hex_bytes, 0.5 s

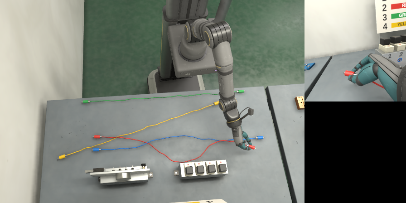R 431 1210 277, 73 60 -33, -38 -4 -92, 2, tips 13 29 104, 13 51 105, 5 38 53. Base. Camera 1282, 0 93 37, 100 0 0

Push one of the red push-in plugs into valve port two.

5369CA4172D8814B78FFF800800800800800800800800800800800800
